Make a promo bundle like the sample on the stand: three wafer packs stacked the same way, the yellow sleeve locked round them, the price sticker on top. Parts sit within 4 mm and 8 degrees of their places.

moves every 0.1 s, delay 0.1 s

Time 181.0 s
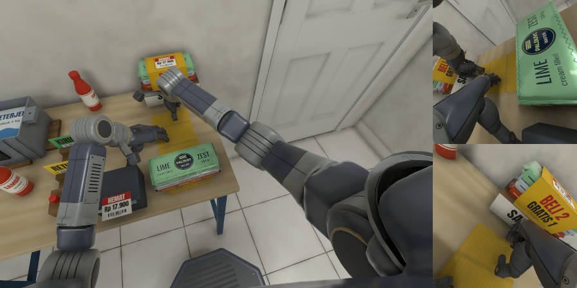C556 R456650386504599490467511594024t517520606i516574608m506543574r490540566l479539560e523600315 L442648340486599499435490425096t515529613i521378614m504378616r487377611l471382591e425624253 E482556

R499503499 L498505505500495506500
R500508499 L497505505500495505500
R501509500 L497506503500496503500m499500500
R501507500 L497507502499497503500m498500501
hold
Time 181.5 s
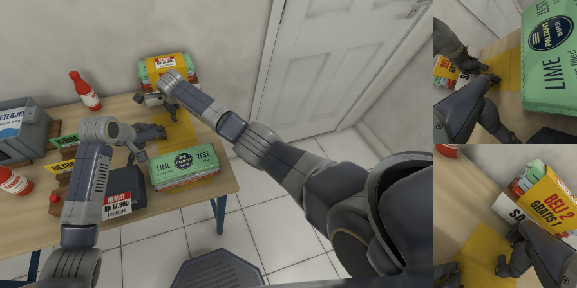C556 R455653387504599490467510594024t517520606i517574608m506543574r490540566l479539560e522600316 L440649344480598500442488419096t515529613i521378613m506377614r487377611l471382591e426624254 E482556

hold
R501502497 Li500501501m497501502
R502502496
R503502495 Lm498502502
R503502495
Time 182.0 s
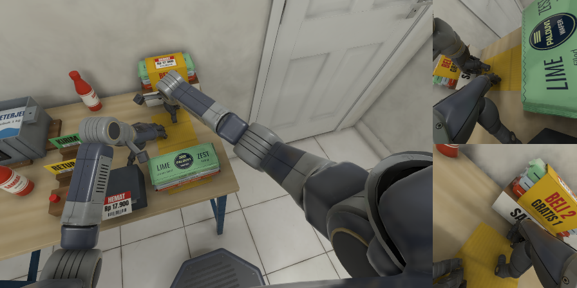C556 R455653386503600491467510594024t517520606i516574607m506543574r490540566l479539560e523601315 L440649344479598501442489419096t515529613i521378613m504376614r487377611l471382591e426624254 E482556

R502501496
R502500497 Li499502501m499503501
R502498497
R502495497i500497500 Lm500503502
R502492496i500496499 Lm500503502
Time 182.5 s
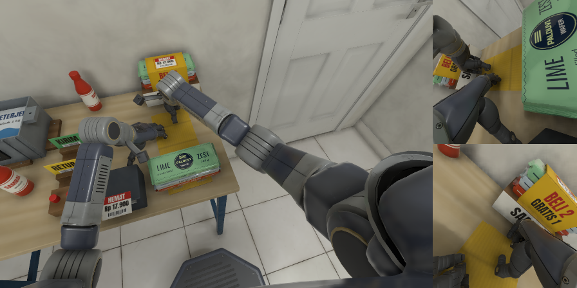C556 R456652385504599491467510594026t517520606i516578609m506543574r490540566l479539560e524602315 L440649344479598501442489419096t515529613i521377613m503377614r487377611l471382591e426624253 E482556

R502490496i500495499
R503489494i500494498 Li499502502
R504487493i501493498
R504487491i501492498 Lm500503502
R504488490i501491498 Li499503501m500504502
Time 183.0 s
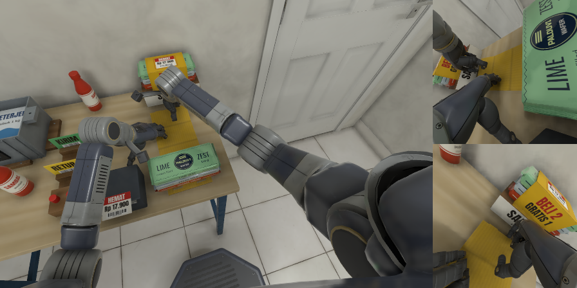C556 R457646383504600491467510594027t517519606i516579609m506543574r490540566l479539560e526603315 L440649344479598501442489419096t515529613i521377614m503377615r487377611l471382591e426624253 E482556

R505489487i501490497
R506489486i501490497 Li498503501
R506492485i501489498 Lm501504502
R505494486i501491499
R503494490
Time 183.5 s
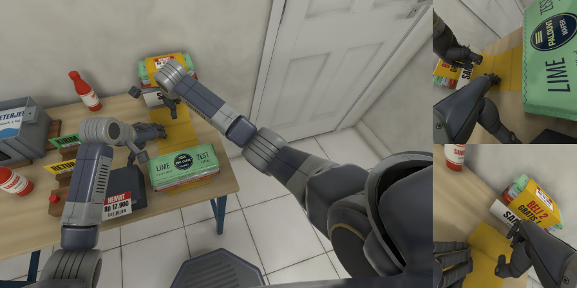C556 R458638378503600492467509594023t517519606i517573606m506543574r490540566l479539560e528605314 L440649344479598501443489419096t515529613i520378614m504377615r487377611l471382591e426624253 E482556

R500494497 Li500503501
R497498507497500499500i500499501
R494504516496500499500i499504502
R492515521494500498500i499506502
R493523522493500497500i499505501
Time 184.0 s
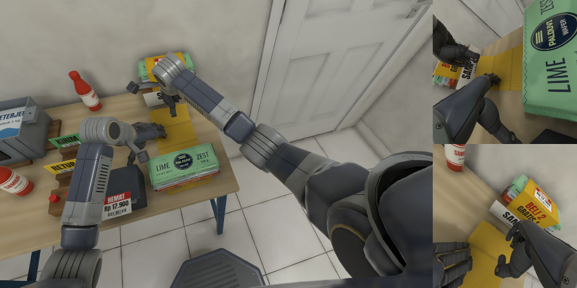C556 R457639382505599486467515593022t517520606i517570607m506543574r490540566l479539560e523599317 L440649345479598501443489419096t515529613i520379614m504377615r487377611l471382591e426624254 E482556

R495526515493500498500 Li500502502
R497525507495500499500
R499516502i500501500
Li501502501
R501500500
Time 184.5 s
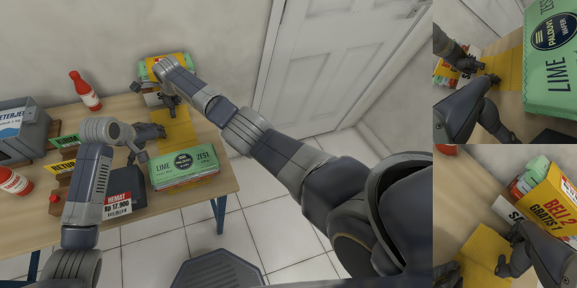C556 R455650387508597477468524591024t517520606i516574608m506543574r490540566l479539560e515591318 L440649344479598501443489419096t515529613i520378614m504377615r487377611l471382591e426624253 E482556

hold
R501500499t499496501i499505500
R504499494500501500500t498490509i498515513
R506499488t499486516i499521518 Lm500505502
R507498483t500485515i500512513
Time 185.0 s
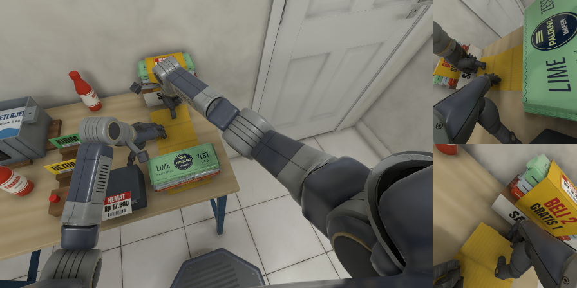C556 R456650386508597477468524592032t516515610i515581613m506543574r490540566l479539560e517593318 L440649345479598501443489419096t515529613i521378614m505377615r487377611l471382591e426624254 E482556

R509502479t500491508e517518495
R508501482500501500500t501497502i502507501e518517495
R506494486503501502500t500499500 Lm500506503
R505487487506500504500t500499500i501498501 Li501502501
R506485485506500504500t499499500i500494501
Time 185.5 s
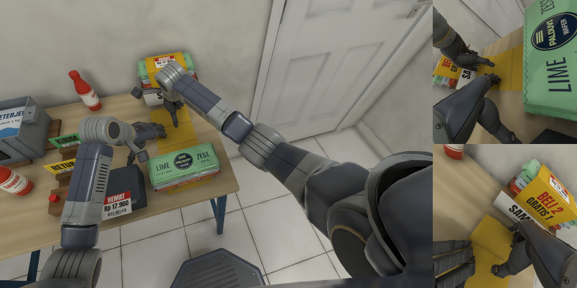C556 R459644378504599484468516594056t516501624i516601625m506543574r490540566l479539560e528605314 L440649344479598501443489419096t515529613i521379614m505378615r487377611l471382591e426624253 E482556

R506487484506500504500i500492501
R506489484506500504500i499493501 Li501501501
R506491484506500504500i499494500
R505493484506500504500
R505496486506500503500
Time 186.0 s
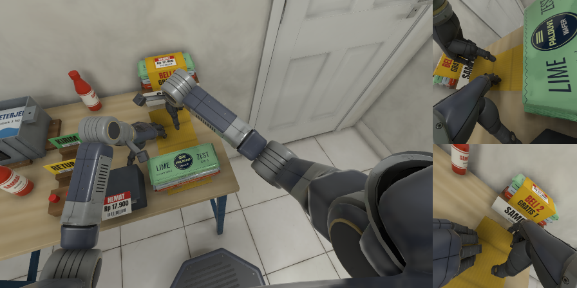C556 R461638371495600497468502595053t515501624i515593626m506543574r490540566l479539560e536614307 L440649345479598501443489419096t515529613i521378614m504377615r487377611l471382591e426624254 E482556

R504498489505500503500 L499505497
R503499493503500502500 L498496497i502501501m499505503
L496486497496499501500
R500498498 L483484496495497500500i500501500
R501494496499499501500 L472489493494494499500i499499499m500497498
